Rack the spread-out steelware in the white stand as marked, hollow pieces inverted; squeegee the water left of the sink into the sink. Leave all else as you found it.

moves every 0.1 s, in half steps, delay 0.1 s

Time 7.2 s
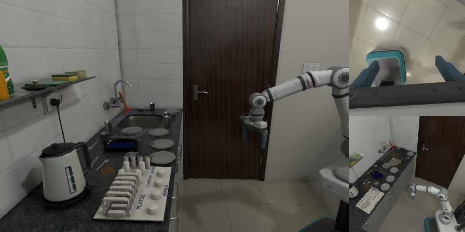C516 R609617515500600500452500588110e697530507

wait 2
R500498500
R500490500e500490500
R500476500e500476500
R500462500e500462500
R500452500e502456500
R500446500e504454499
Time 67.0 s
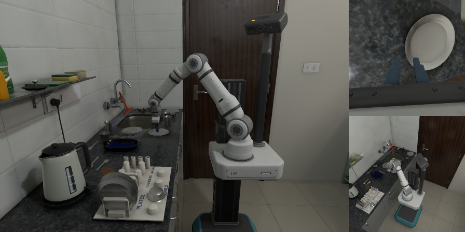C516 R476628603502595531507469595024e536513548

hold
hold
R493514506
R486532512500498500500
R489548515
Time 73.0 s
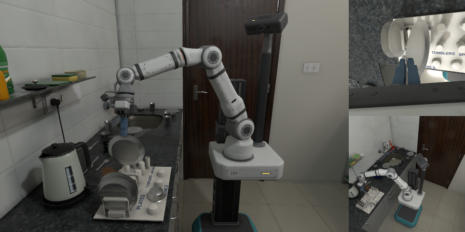C516 R455577442498591459506541591004e542506498

R490518443484502502500
R493514465490502500500
R497508486
R499502496498500500500
hold
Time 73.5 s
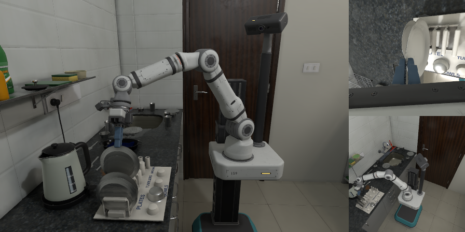C516 R454580431497587451506549587004e539508495

hold
R496504501498500500490
R494514501496500501500
R496534501
R500552502
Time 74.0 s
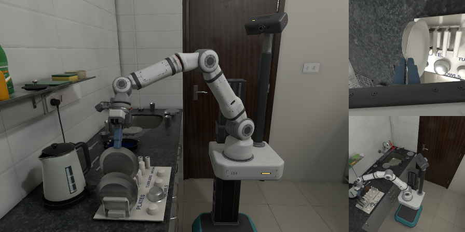C516 R453582431496586449506551586004e538509495

R502564500
R500566500
R500558500
R500548502
R500532502
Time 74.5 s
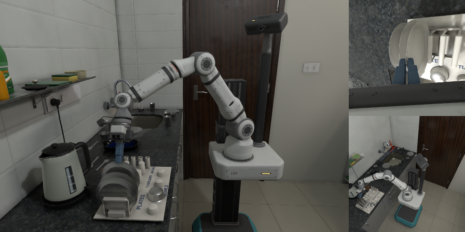C516 R453599431496586449506551586004e534512493

R500518500
R500508500
hold
hold
R500500500
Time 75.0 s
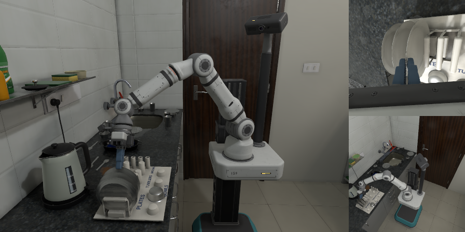C516 R453602431496586449506551586004e533512493

R500500500500500500510
hold
hold
hold
R500498500
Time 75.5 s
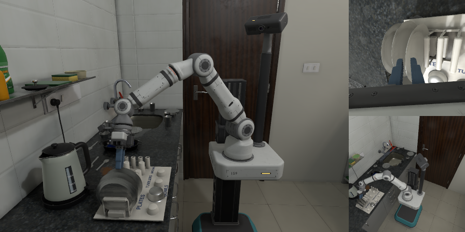C516 R453602431496586449506551586014e533512493

R501490506
R501480514
R499472531502500500500
R497474546504498499500
R495488571508496500500
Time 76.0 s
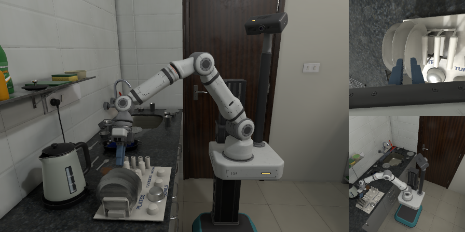C516 R453598435496586449506551586014e535510496

R490508595513496501510
R487518614515494503500
R486524627517494502500
R487526631519494502500
R487526631519494502500
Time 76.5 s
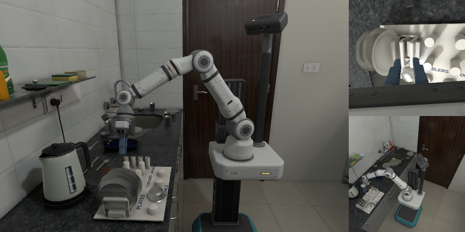C516 R450601464497592460501540592024e534509506

R485526631519492502500
R485526633519492502500
R485526633521494501500
R485524631521494501500
R485524631519494502500
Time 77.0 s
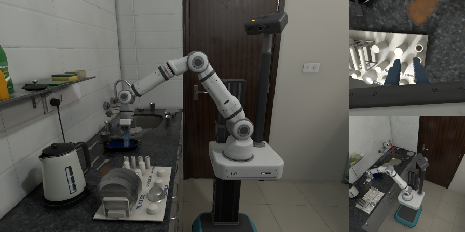C516 R446608499498597476494524597024e531511516

R483526632519492502500
R483526634519492502500
R485526631519494502500
R485524631519494502500
R485524631519492502500
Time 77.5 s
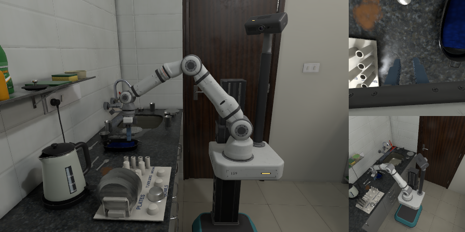C516 R442614535498600492488508599024e525516527

R483524632519492504500
R483524632519494504500
R483522632521494501500
R483522632521494501500
R482524630519494504500
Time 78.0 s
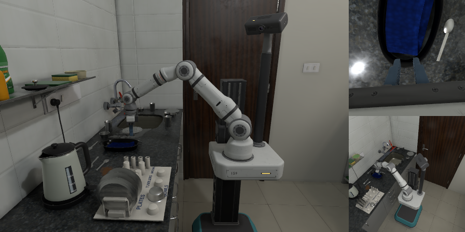C516 R437621570496600509481491598024e519525540

R482524630519492504500
R482522630519492502500
R483522626519494502500
R485518609515494503500
R488514587513496503500
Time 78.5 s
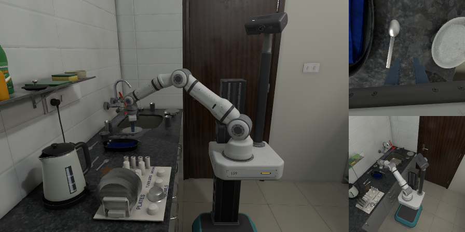C516 R433627604494597524475475594024e515537553

R492510560511496502500
R494506534
R496502515
hold
R500500498
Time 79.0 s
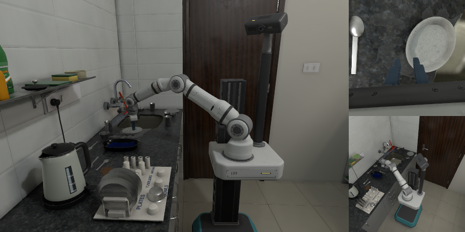C516 R432629616492595529473470591024e513542557

hold
hold
hold
R495514505500500502500
R492530510
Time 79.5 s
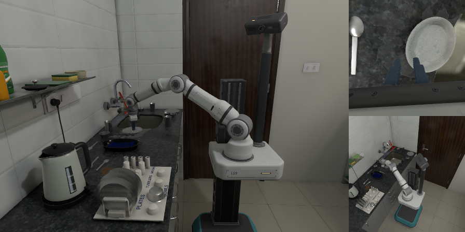C516 R431629616492595530473469591024e513542557

R491546515500500502500
R495548514
R497536511
R498524507
R499516504
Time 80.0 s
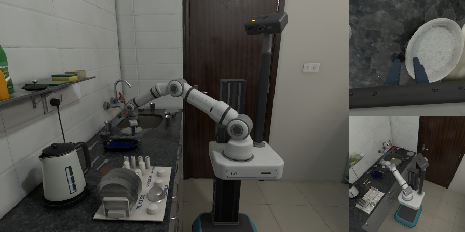C516 R430639619491595530474469591024e510549560

R499512504
R499510504500500500496
hold
hold
R499510504502500500496
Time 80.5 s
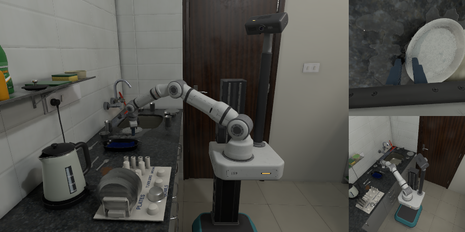C516 R430640619491595529474469591020e510550560

hold
R499508502502500500496
hold
R500508502500500502497
hold
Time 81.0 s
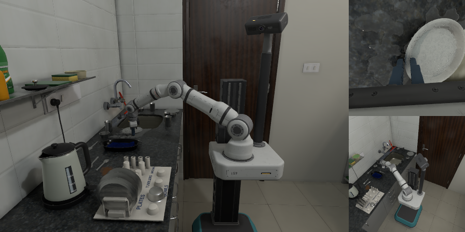C516 R429641620491595530474469591010e510550560

R500506502500500500497
hold
hold
hold
hold
